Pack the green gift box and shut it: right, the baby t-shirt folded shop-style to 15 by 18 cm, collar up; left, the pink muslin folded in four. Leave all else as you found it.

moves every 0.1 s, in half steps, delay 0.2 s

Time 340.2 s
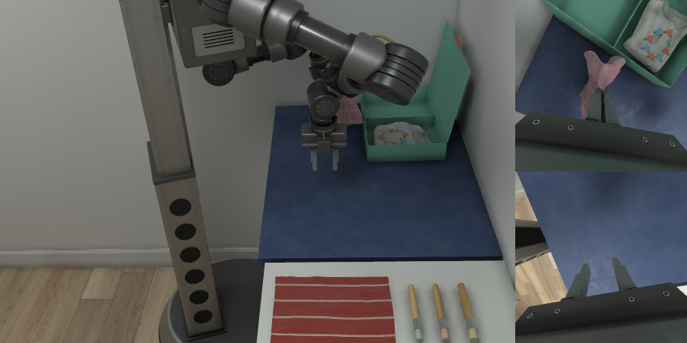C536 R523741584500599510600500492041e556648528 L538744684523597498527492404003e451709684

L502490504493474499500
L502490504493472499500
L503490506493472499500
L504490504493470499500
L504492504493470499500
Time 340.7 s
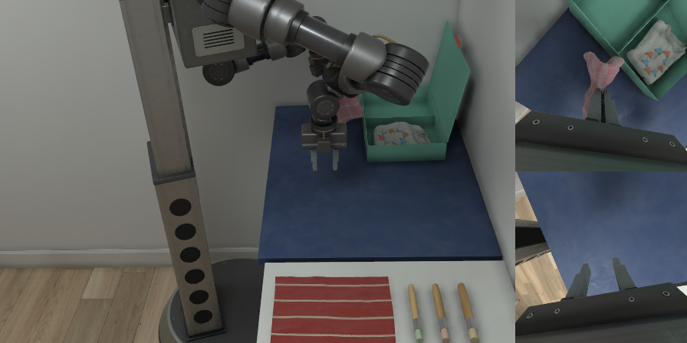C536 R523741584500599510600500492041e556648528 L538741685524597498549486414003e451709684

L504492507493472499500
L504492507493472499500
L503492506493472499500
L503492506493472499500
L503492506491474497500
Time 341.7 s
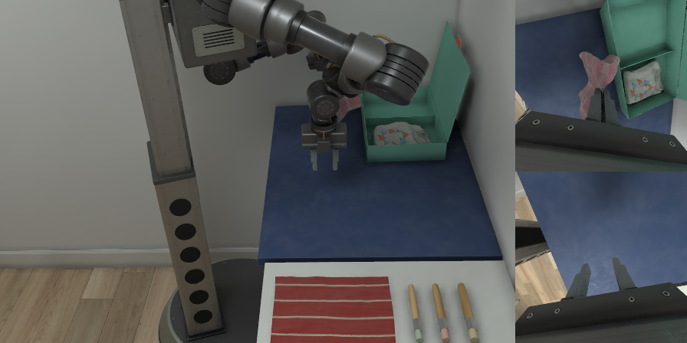C536 R523741584500599510600500492041e556648528 L541738687528596497582475448003e452709686

L504494507491474497500
L504494507491474497500
L506494508493474496500
L506496508493474496500
L503496508493478499500
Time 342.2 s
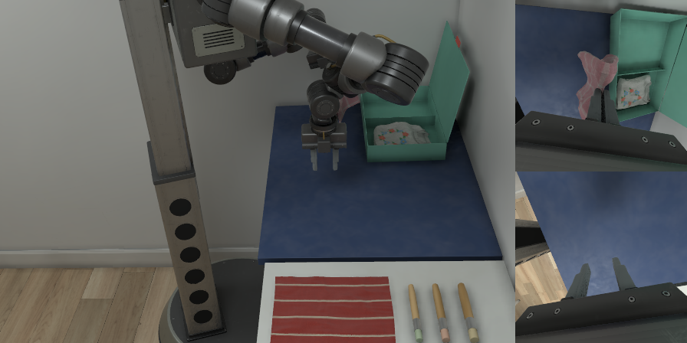C536 R523741584500599510600500492041e556648528 L542736689531595497591470473003e452709687

L502496507493482499500
L502498504496488499500
L501500501499492499500
hold
hold
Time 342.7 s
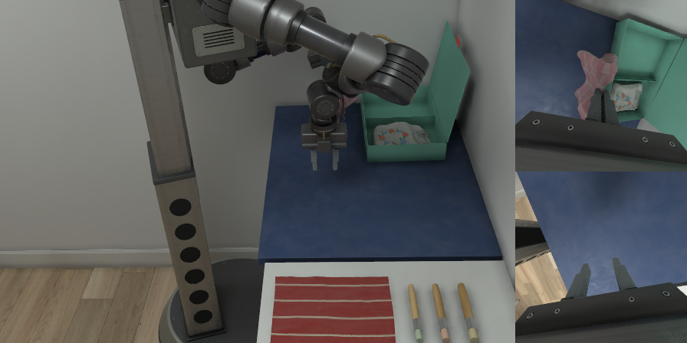C536 R523741584500599510600500492041e556648528 L543735691532595497594468487003e452709687

hold
hold
hold
hold
hold
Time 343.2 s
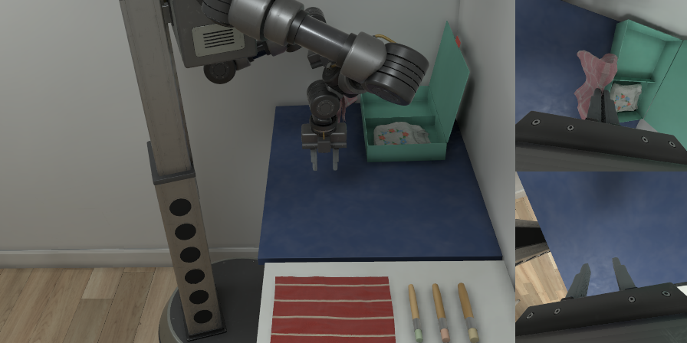C536 R523741584500599510600500492041e556648528 L543735691533595498594467488003e452709688

Le500500508
Le501500517
Le502500521
L499498501
L499498504499500499500
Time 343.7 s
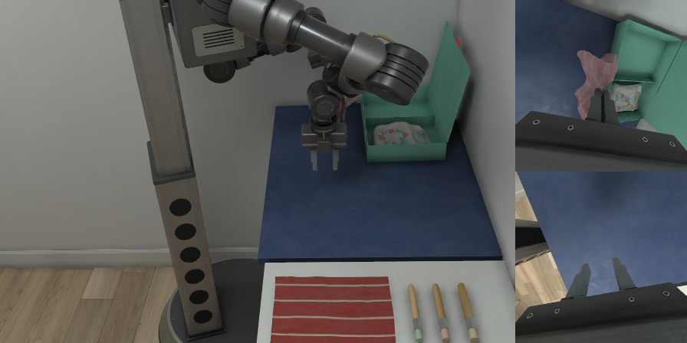C536 R523741584500599510600500492041e556648528 L543735691533595498594467488003e452709689

L499494510500500497500
L500492514501498496500
L501488520500498494500
L499486524498498493500
L498486526500498492500
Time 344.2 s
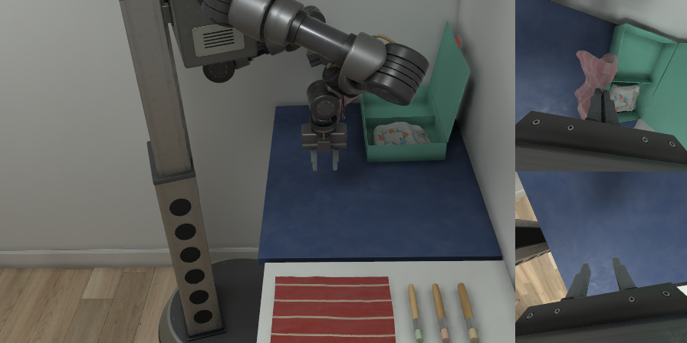C536 R523741583500599511600500492041e556648528 L543734693535594498593465488003e451709690

L499486524501498493500
L499486524501496493500
L499486524501496493500
L499486527501498493500
L499484527500498492500
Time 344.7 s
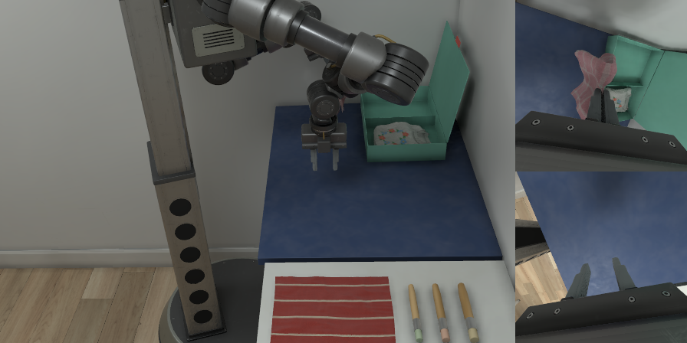C536 R523741584500599510600500492041e556648528 L543730699541591498591459490003e450709686

L499486524500498492500
L498488520500498494500
L499492516501498496500
L500494511
L499498507
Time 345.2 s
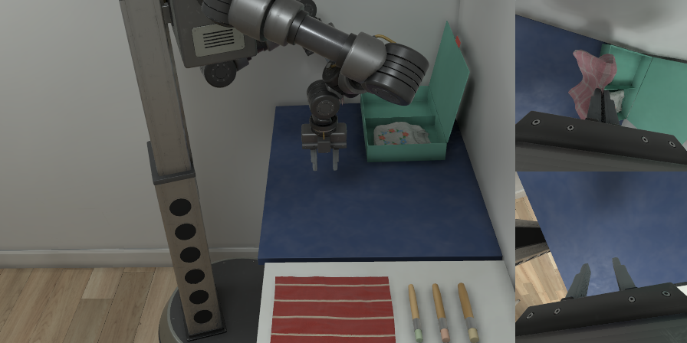C536 R523741583500599511600500492041e556648528 L542727705546589499588454492003e451708679

L500498503500498500500
L500500500
hold
hold
hold
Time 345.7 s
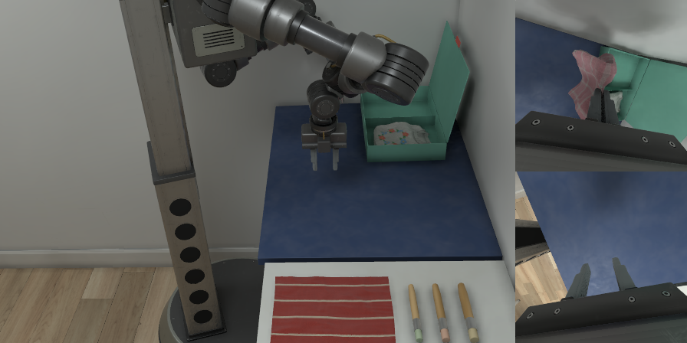C536 R523741584500599510600500492041e556648528 L542726707547588500588453493003e451708679

hold
R500508500e500508500 L500508500e501508499
R500524500e500524500 L499524499e501524499
R500542500e499542499 L499542499e500540497
R500552500e497550497 L500552500e498546496
R500554500e496552496 L501554501e500544494
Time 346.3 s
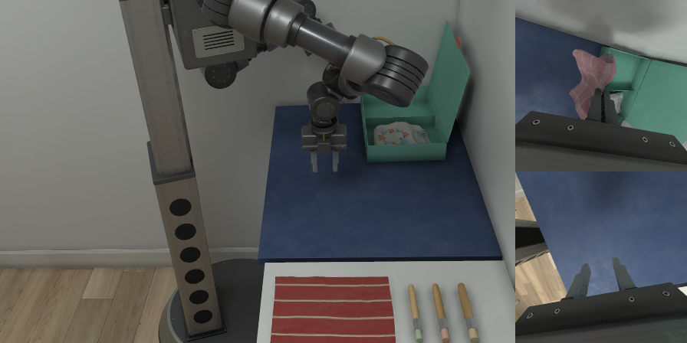C536 R523743584501599510600500492041e556650528 L542729706547588500588453492003e451710679

R499548499e497546497 L500548500e501542496
R499544499e499544499 L500544500e501544499
R500534500e504536501 L500532500e502546507
R500518500e506522503 L500518500e503534511
Le502514507
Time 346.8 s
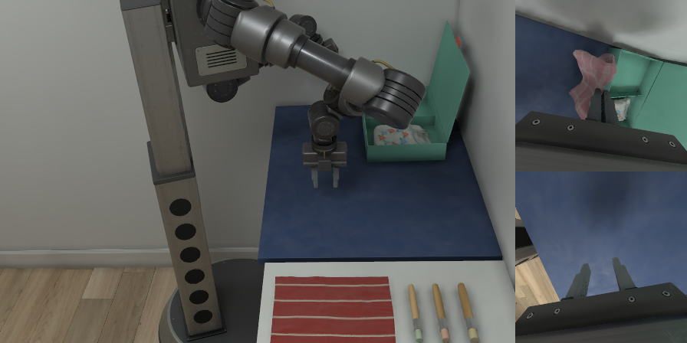C536 R523757583500599510600500492041e556664528 L542743706547588500588453493003e450724678

Le500500500
Le500498497
Le501498499
Le500500500
Le500500500
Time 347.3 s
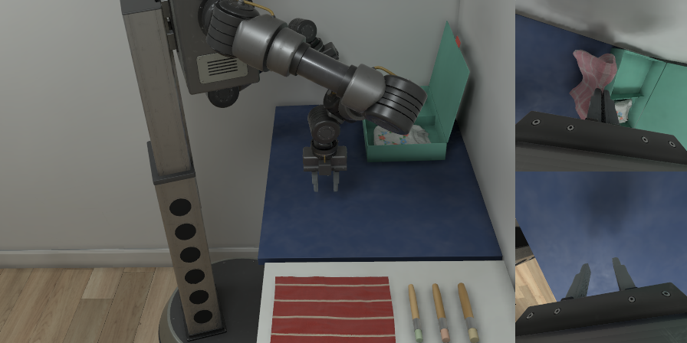C536 R523758583500599510600500492041e556665528 L542744706547588500588453492003e451726679

Le500500500
hold
hold
hold
hold
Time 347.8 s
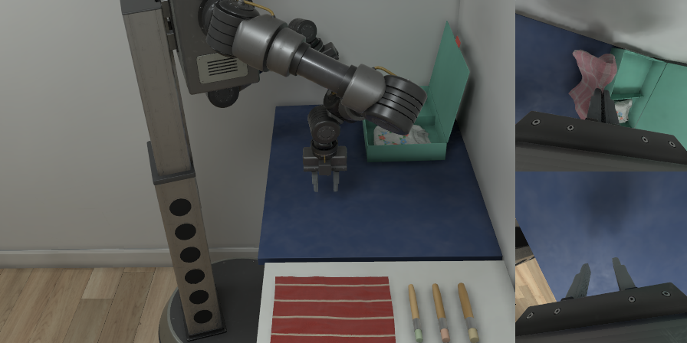C536 R523758583500599510600500492041e556665528 L542744706547588500588453493003e451726679

hold
hold
hold
L503500500
L508500500500502500500
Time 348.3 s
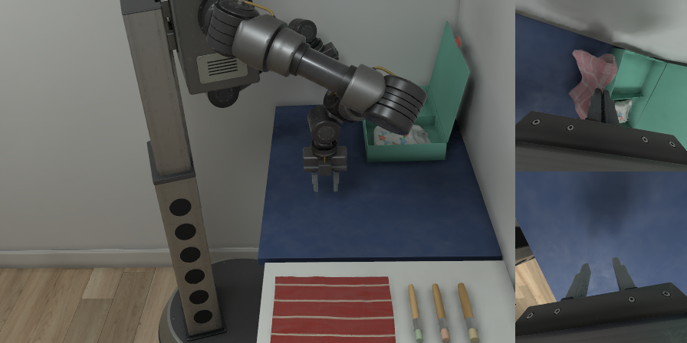C536 R523758583500599510600500492041e556665528 L542744706547588500588453493003e451726679

L516500498
L521500498499500501500
L527500498500500503500
L531502499500500503500
L532502498500500503500
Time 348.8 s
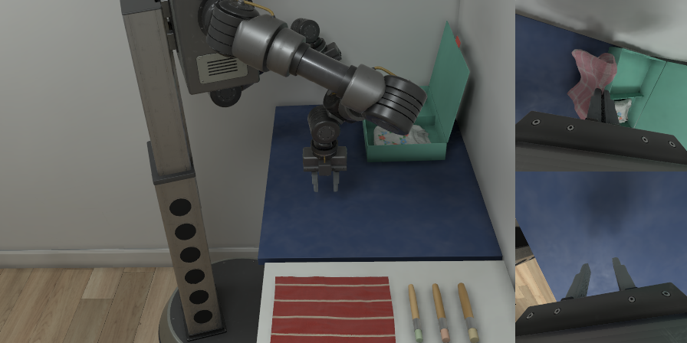C536 R523758583500599510600500492041e556665528 L546744706546589499588454492003e455726682

L532502498499500504500
L532504498500500506500
L532504498
L530504498500500503500
L530504498500500503500
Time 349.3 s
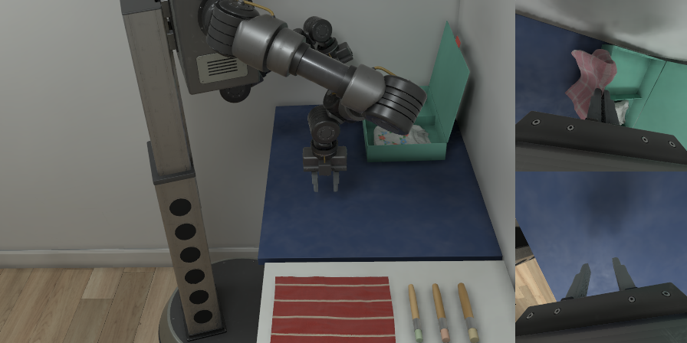C536 R523758583501599510600500492041e556665528 L553745705543590499590457492003e461725687

L531504499502500504500
L530506498502500504500
L530510498499500504500
L530512498499500504500
L528514496500500506500
